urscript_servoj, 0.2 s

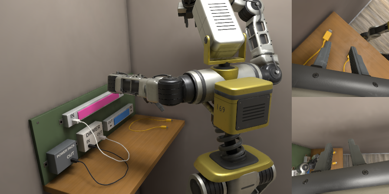R joints 154 7 -99 73 -73 114 91, 393 -65 565, 54 -39 -75, -59 -81 0, 34. L joints 88 29 -101 71 -53 65 -75, 510 62 108, -15 -56 -82, -97 26 0, 39. Torso joints 449. Base. Camera -738 595 614, 90 -32 -31, -35 -94 -5
servoj([2.6815, 0.1150, -1.7208, 1.2696, -1.2681, 1.9913, 1.5840]) # right
rq_move(177) # right
servoj([1.5304, 0.5121, -1.7613, 1.2420, -0.9280, 1.1348, -1.3019]) # left
rq_move(164) # left
set_torso([0.449])
set_base([0.000, 0.000, 0.0000])

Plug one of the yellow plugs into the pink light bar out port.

servoj([1.4641, 0.3269, -1.7304, 0.9269, -0.9084, 1.2472, -1.4945]) # left
rq_move(171) # left
set_base([0.000, 0.000, -0.0004])
